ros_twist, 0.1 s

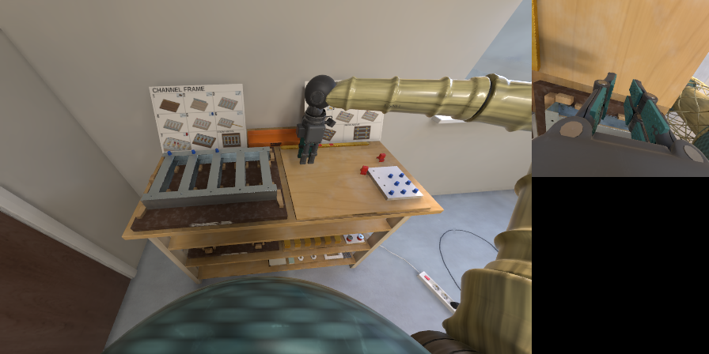R 647 -150 132, 1 1 -100, -100 -10 -1, 25. Base. Head 0 46. Camera 131 -1 554, 70 0 -72, 0 -100 0

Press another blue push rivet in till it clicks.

twist: {linear: {x: -0.083, y: -0.289, z: -0.001}, angular: {x: 0.00, y: 0.00, z: 0.00}}
gripper: {position: 0.025}
cmd_vel: {linear: {x: 0.000, y: 0.000}, angular: {z: 0.00}}
head: {pan: 0.00, tilt: 0.00}
